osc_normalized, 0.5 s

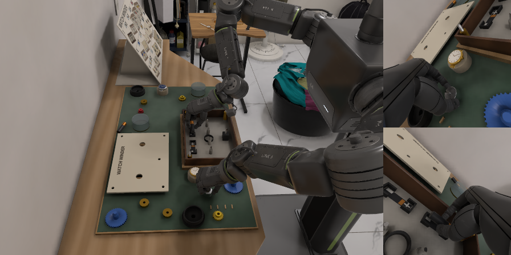R 486 -81 861, 21 0 -98, 98 -3 21, 4, tips 13 26 104, 13 48 105, 6 38 54, -9 35 48, -18 35 43. L 457 179 849, 0 0 -100, -94 35 0, 11, tips 13 -23 105, 13 -55 106, 6 -38 54, -8 -35 48, -18 -35 44. Base. Camera 552 685 1539, -6 -74 -67, -100 6 3

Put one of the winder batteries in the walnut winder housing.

[-0.001, 0.002, -0.053, 0.000, 0.000, 0.000, 1.00, 0.000, 0.000, 0.000, 0.000, 0.000, 0.000, 0.000, 0.000, 0.000, 0.000, 0.000, 0.000, 0.000, 0.000, 0.000, 0.000, 0.000, 0.000, 0.000, 0.000, 0.000, 1.00, 0.000, 0.000, 0.000, 0.000, 0.000, 0.000, 0.000, 0.000, 0.000, 0.000, 0.000, 0.000, 0.000, 0.000, 0.000, 0.000, 0.000, 0.000]
